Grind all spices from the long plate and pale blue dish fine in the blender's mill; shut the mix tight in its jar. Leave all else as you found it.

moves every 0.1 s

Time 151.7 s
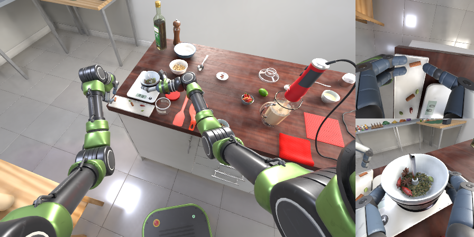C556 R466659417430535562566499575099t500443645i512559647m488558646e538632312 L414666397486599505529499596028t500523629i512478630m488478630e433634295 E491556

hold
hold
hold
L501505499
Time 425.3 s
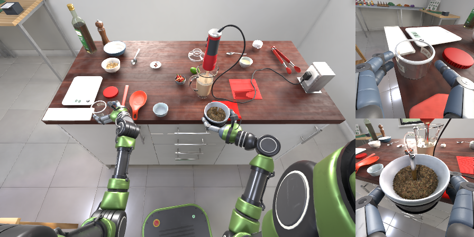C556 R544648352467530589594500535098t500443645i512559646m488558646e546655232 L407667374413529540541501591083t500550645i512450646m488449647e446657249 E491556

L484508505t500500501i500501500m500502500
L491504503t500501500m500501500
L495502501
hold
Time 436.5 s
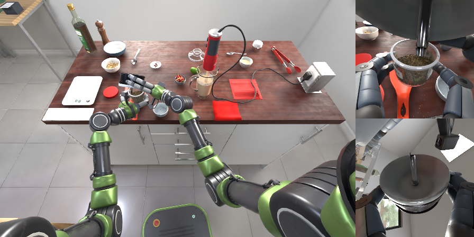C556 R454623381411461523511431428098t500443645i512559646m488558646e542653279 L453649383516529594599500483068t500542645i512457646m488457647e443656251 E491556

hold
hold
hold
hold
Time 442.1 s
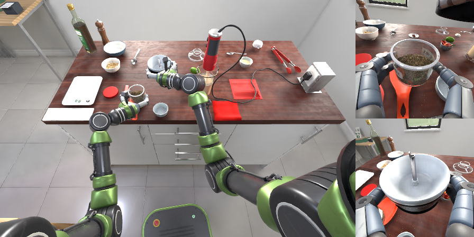C556 R481626404467531589594499535098t500443645i512559646m488558646e542649288 L453649383516529594599500483068t500542645i512457646m488456647e442656251 E491556

hold
hold
B501500501
B505500508
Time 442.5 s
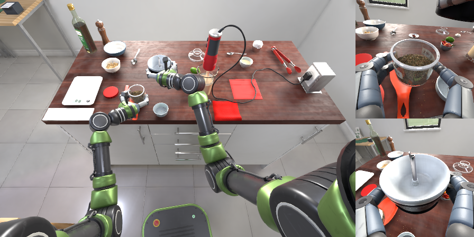C556 R481626404467531589594499535098t500443645i512559646m488558646e541649289 L453649383516529595599500484068t500542645i512457646m488456647e442656251 E491556

B515501520
B526502535
B536503549
B543504560
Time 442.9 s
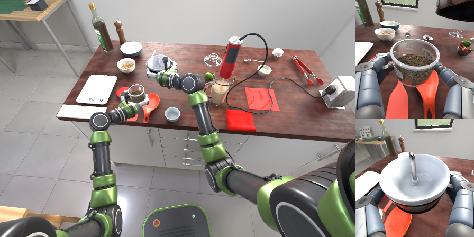C556 R479625404467530589593499535098t500443645i512559646m488558646e539649289 L451648382515528595599500484068t500542645i512457646m488456647e441656251 E491556

B549505568
B553506573
B554507575
B552506574
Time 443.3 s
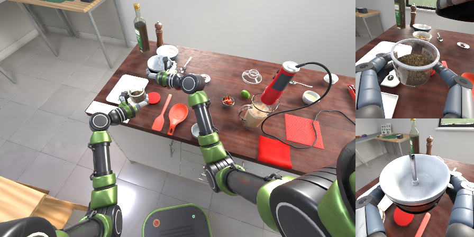C556 R474624404464531588592499538098t500443645i512559646m488558646e540647287 L447647382513529595599500487068t500542645i512457646m488456647e441655248 E491556

B548506569
B543505561
B536503549
B527502537
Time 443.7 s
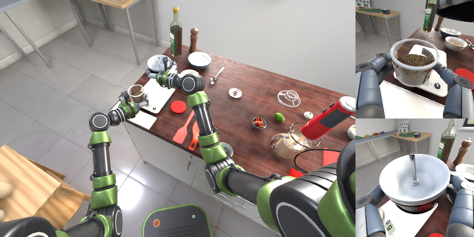C557 R479626404466531589593499537098t500443645i512559646m488558646e543649286 L452649381514529595599500485068t500542645i512457646m488456647e445657248 E491556

B516501523
hold
hold
hold
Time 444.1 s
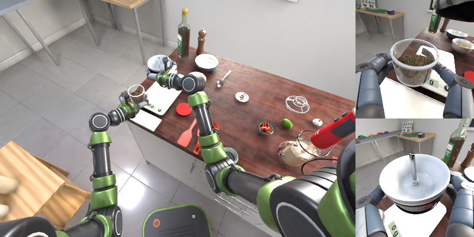C557 R481626403468531589594499534098t500443645i512559646m488558646e541650288 L453649382516528595599500483068t500542645i512457646m488456647e442657250 E491556

hold
hold
hold
hold
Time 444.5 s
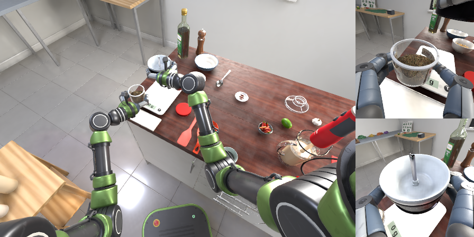C557 R482629402465531589593499537098t500443645i512559646m488558646e545652287 L455652380514529595599500485068t500542645i512457646m488456647e447659247 E491556

hold
hold
hold
hold
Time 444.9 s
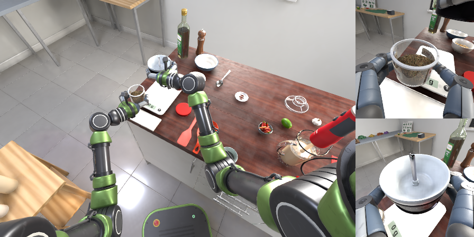C557 R482628402465531589593499537098t500443645i512559646m488558646e545652287 L455651379514529595599500485068t500542645i512457646m488456647e447659248 E491556

hold
R522503500500507500500
R544508501500514500500
R562512502500519500500
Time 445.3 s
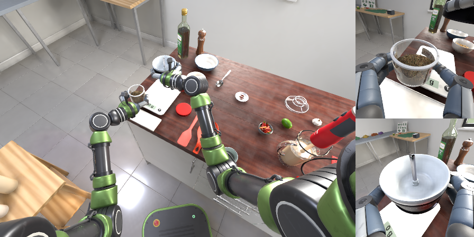C557 R490630402473531591596499529098t500443645i512559646m488558646e547653285 L455652379514529595599500485068t500542645i512457646m488456647e447659247 E491556

R569513502500521500500
R570513503500521500500
R570513504501522500500
R569513504501522500500
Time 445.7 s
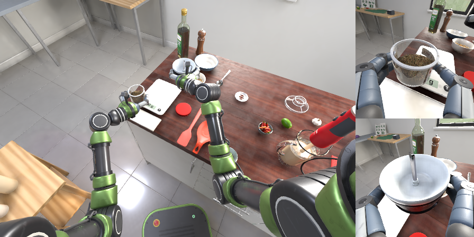C557 R513635405495531595600499506098t500443645i512559646m488558646e551656278 L455652380514529595599500485068t500542645i512457646m488456647e447659248 E491556

R569513504500522500500
R570513503500522500500
R570513504500522500500
R569513504500522500500
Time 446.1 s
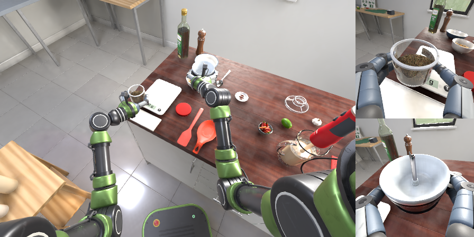C557 R536639407518531593598499481098t500443645i512559646m488558646e555657274 L455652380514529595599500485068t500542645i512457646m488456647e447659248 E491556

R569513504500522500500
R569513504501522500500
R569513504501522500500
R569513504500522500500
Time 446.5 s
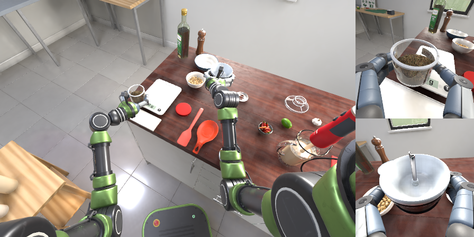C557 R559644409540531586591500458098t500443645i512559646m488558646e557658272 L455652380514529595599500485068t500542645i512457646m488456647e447659248 E491556

R569514505500522500500
R570513505500522500500
R570513505500522499500
R569513505500522499500
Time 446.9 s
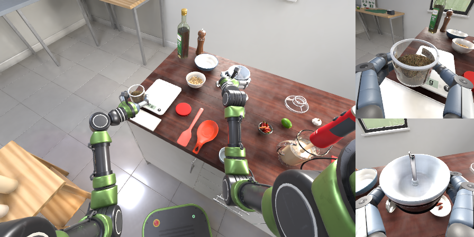C557 R579648411557531576580500440098t500443645i512559646m488558646e559657275 L455652380514529595599500485068t500542645i512457646m488456647e447659248 E491556

R569513505500522500500
R569512505500522500500
R570513505500522500500
R570512506500522500500
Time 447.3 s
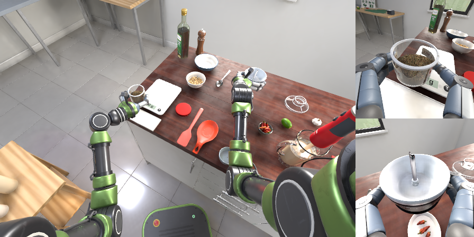C557 R605653413576531557561499420098t500443645i512559646m488558646e562655282 L455652380514529595599500485068t500542645i512457646m488456647e447659248 E491556

R570513506500522500500
R570512506501522500500
R568513506500522500500
R561515505500519500500
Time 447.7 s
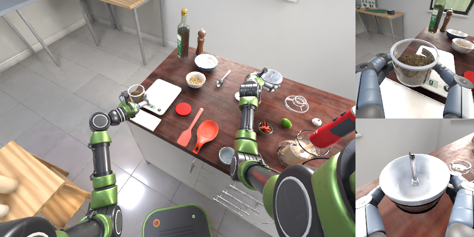C557 R628658415588531537539499408098t500443645i512559646m488558646e567650292 L455652379514529595599500485068t500542645i512457646m488456647e446659247 E491556

R550520504500516500500
R533527502500510500500
R518531501500506500500
R506528500
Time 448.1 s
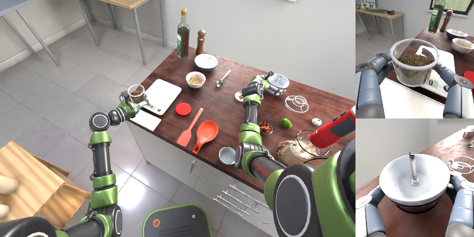C557 R638665416592531525526499403098t500443645i512559646m488558646e567643301 L453650383516529594599500483068t500542645i512457646m488456647e441657251 E491556

R501520499
R499510499
hold
hold
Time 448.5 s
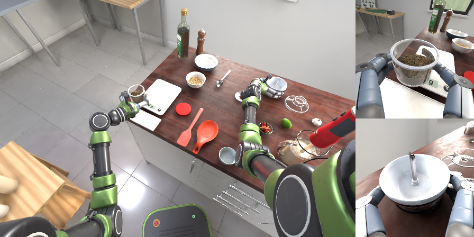C557 R638669416592531524526500403098t500443645i512559646m488558646e568642302 L453650383516529594599500483068t500542645i512457646m488456647e441657251 E491556

hold
hold
Rt500515501i500486501m500487501
Rt500499500i500500501m500500501
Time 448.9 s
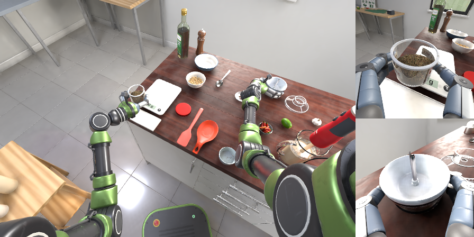C557 R639671417591531526528500404099t500443645i512559646m488558646e572644301 L455652380514529595599500485068t500542645i512457646m488456647e447659247 E491556

Rt500498500i500502500m500501500
Rt500498500i500503500m500503500
Rt500497500i500503500m500503500
R500499498t500492500i500507500m500507500
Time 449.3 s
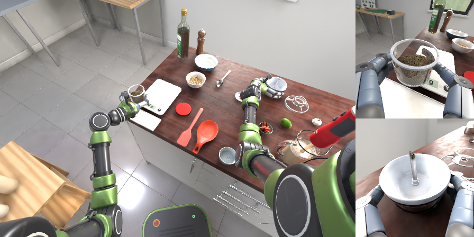C557 R639672417591531526528499404106t500439645i512563646m488562646e572644301 L455652380514529595599500485068t500542645i512457646m488456647e447659247 E491556

Rt500490500m500507500
Rt500493500
hold
hold
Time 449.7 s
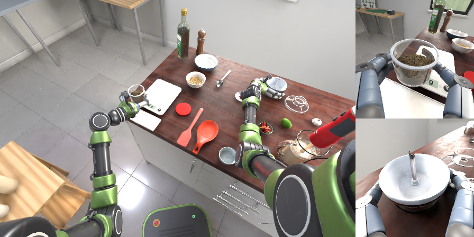C557 R639672416591531526528499404121t500431645i512569646m488568646e572645301 L455651379514529595599500485068t500542645i512457646m488456647e447659247 E491556

hold
hold
hold
hold
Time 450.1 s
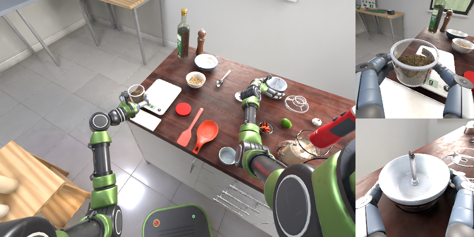C557 R639672416591531526528499404121t500431645i512569646m488568646e572645301 L455652379514529595599500485068t500542645i512457646m488456647e447659247 E491556

R497497498
R494496497
R488492496
R481488494
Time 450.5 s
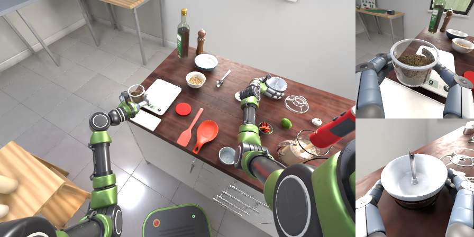C557 R636668415592531524526499403121t500431645i512569646m488568646e567643301 L453650383516529594599500483068t500542645i512457646m488456647e441657251 E491556

R471483492
R463479489500499500500
R455476489498497501500
R449476489495494503500
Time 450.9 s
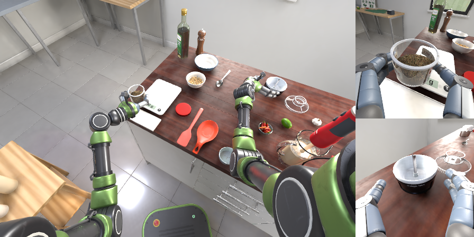C557 R625664413591532528530499405121t500431645i512569646m488568646e567648296 L455652379514529595599500486068t500542645i512457646m488456647e447659247 E491556

R444476491491490505500
R440478493488486506500
R438480494486484507500
R437480495485482508500
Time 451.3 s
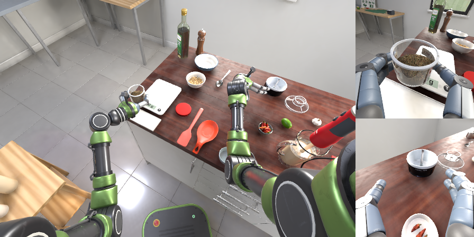C557 R606658411584542536544489411121t500431645i512569646m488568646e562651291 L455652380514529595599500486068t500542645i512457646m488456647e447659247 E491556

R437481495484482509500
R437480496484482509500
R437481496484482509500
R437482496484482509500
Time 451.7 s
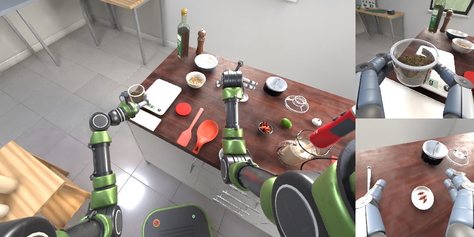C557 R586652409571556543562479425121t500431645i512569646m488568646e558651292 L455652380514529595599500486068t500542645i512457646m488456647e447659248 E491556

R437484496484482509500
R437485496484482509500
R437487496484482509500
R438489496484482509500
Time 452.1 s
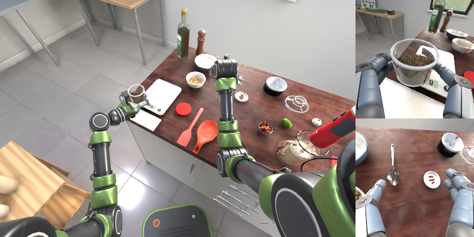C557 R565648408556570544578473443121t500431645i512569646m488568646e555648297 L455652380514529595599500486068t500542645i512457646m488456647e447659247 E491556

R438492496484482509500
R438494496484482509500
R438496496484482509500
R438498496484482509500
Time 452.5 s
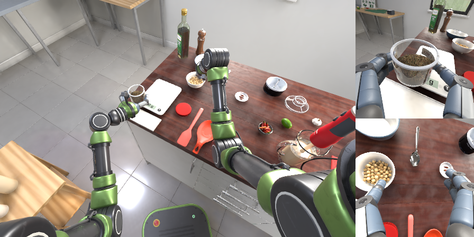C557 R544647406541582541590473465121t500431645i512569646m488568646e550643304 L455652379514529595599500486068t500542645i512457646m488456647e447659247 E491556

R438500496484482509500
R438502496484482509500
R438504497484482509500
R438507497484482509500
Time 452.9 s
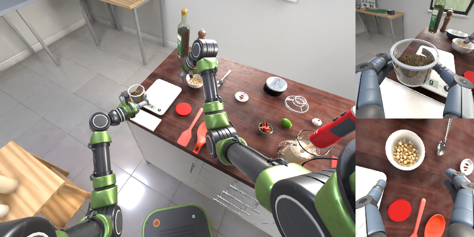C557 R524648405525591531597477489121t500431645i512569646m488568646e545637311 L455652379514529595599500486068t500542645i512457646m488456647e447659247 E491556

R438508497484482509500
R438509497484482509500
R438509497484482509500
R438509497484483509500
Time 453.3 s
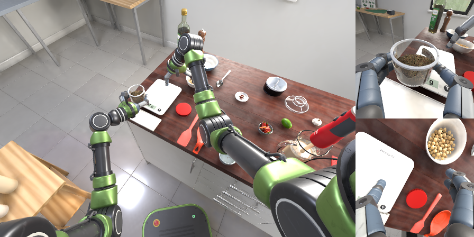C557 R503652404512598518598486512121t500431645i512569646m488568646e539628318 L455652379514529595599500486068t500542645i512457646m488456647e447659247 E491556

R438509496484483509500
R438510497484482509500
R448508497487485508500
R467504497
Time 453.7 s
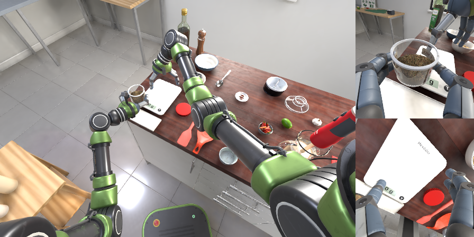C557 R486655403503600503595497530121t500431645i512569646m488568646e531614326 L455652379514529595599500486068t500542645i512457646m488456647e447659247 E491556

R485502497497496503500
hold
hold
hold
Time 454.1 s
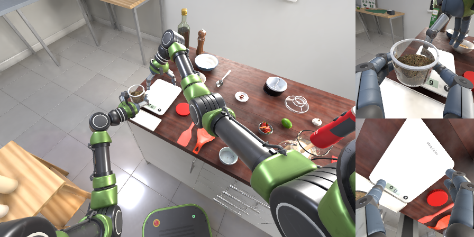C557 R482655402500600500594500533121t500431645i512569646m488568646e529611328 L455651379514529595599500485068t500542645i512457646m488456647e447659247 E491556

hold
R501499499
B497497500
B490490501
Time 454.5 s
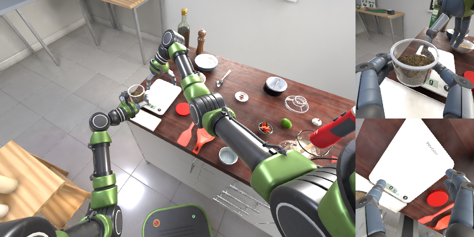C557 R482656402500600500594500533121t500431645i512569646m488568646e530611327 L455652379514529595599500485068t500542645i512457646m488456647e447659247 E491556

B479479503
R505497496500500501500 B469468505
B461461506
B458458506
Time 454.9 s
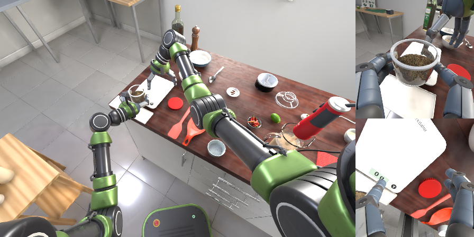C556 R482651403500600500594500533121t500431645i512569646m488568646e527608330 L455646380514528595599500485068t500542645i512457646m488456647e444654250 E491556

B459459506
B464463505
B471471504
B481481503
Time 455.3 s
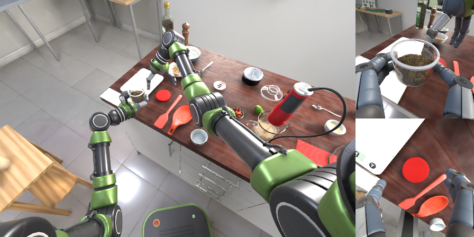C556 R478650405499600500595501532121t500431645i512569646m488568646e522606331 L450646382515529595599500484068t500542645i512457646m488457647e438654252 E491556

hold
hold
hold
hold
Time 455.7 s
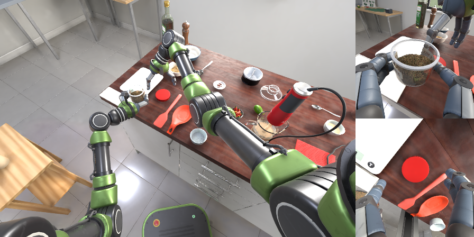C556 R477651405500600500595500531121t500431645i512569646m488568646e523606329 L450647383516529594599500484068t500542645i512457646m488456647e440654250 E491556

hold
hold
hold
hold
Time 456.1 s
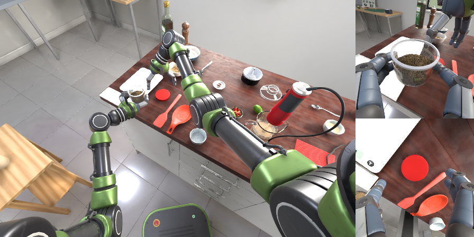C556 R479652406500600500595500532121t500431645i512569646m488568646e525608331 L452648383515528595599500484068t500542645i512457646m488456647e442656251 E491556

hold
hold
hold
hold
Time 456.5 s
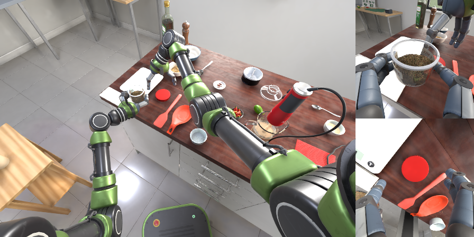C556 R477651404500600500595500531121t500431645i512569646m488568646e524606329 L450647382516529595599500484068t500542645i512457646m488456647e440654250 E491556

hold
hold
R502509497t500506500i500494500m500494500 L505504498500493500500
R502518497 L509509498500485500500
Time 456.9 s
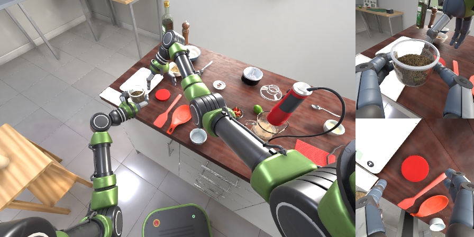C556 R477652404500600500595500531115t500433645i512566646m488565646e523607329 L450647382513529595599500487068t500542645i512457646m488456647e440654250 E491556

R503526496t500506500i500494500m500494500 L514513496500479500500
R502526497t500506500i500494500m500494500 L515513496500477501500
R502526498t500506500i500494500m500494500 L515513495500477501500
R501525498t500506500i500494500m500494500 L514513495500477501500
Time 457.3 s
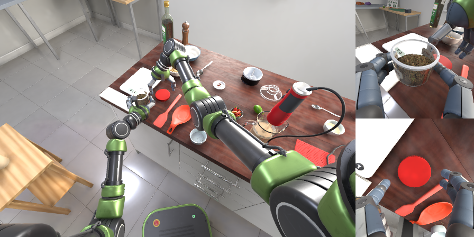C556 R478660404500600500595500531100t500441645i512558646m488558646e524609328 L454652381488530595599501512068t500542645i512457646m488456647e442655243 E491556

R501522499t500506500i500494500m500494500 L514514496500477500500
R500519499t500506500i500494500m500494500 L514514496501478500500
R501514499t500506500i500494500m500494500 L514515497501480500500
R501509498t500506500i500494500m500494500 L513516497501483500500
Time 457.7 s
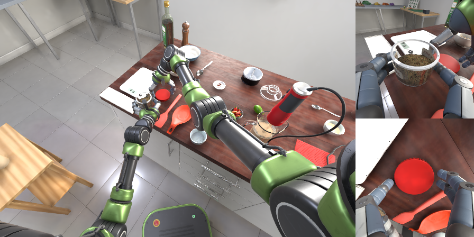C556 R478667404500600500595500531086t500448645i512552646m488551646e524609328 L458658380465530589593501536068t500542645i512457646m488456647e443655240 E491556

R501505498t500506500i500494500m500494500 L509520497501488500500
Rt500506500i500494500m500494500 L506523498501492500500
Rt500506500i500494500m500494500 L503522498
Rt500502500i500498500m500499500 L501517499
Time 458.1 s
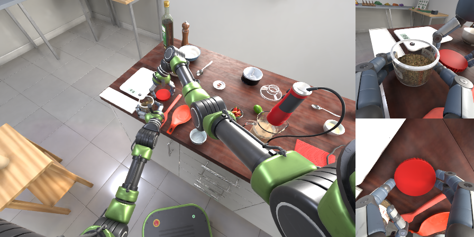C556 R478668404500600500595500531078t500452645i512547646m488547646e524609328 L459664380458529586590500544068t500542645i512457646m488456647e444655241 E491556

Rt500512500i500491501m500491501 L500510499
Rt500522498i500483500m500484500
Rt500530495i500477498m500477498
Rt500528495
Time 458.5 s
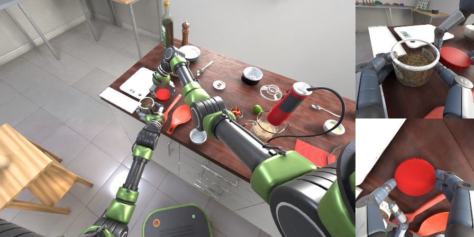C556 R478668404500600500595500531075t500454645i512547647m488546647e524609328 L459666380457529586590500544068t500542645i512457646m488456647e444655241 E491556

Rt500529495i500476497m500477497
Rt500528495
hold
hold
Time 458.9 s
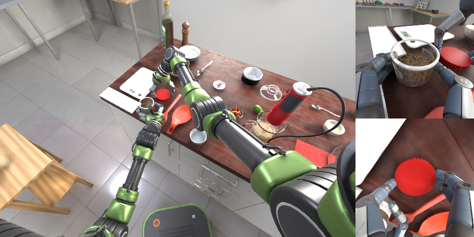C556 R478668404500600500595500531074t500454645i512547647m488546647e524609328 L459667380457529586590500544068t500542645i512457646m488456647e444655241 E491556

hold
hold
hold
hold
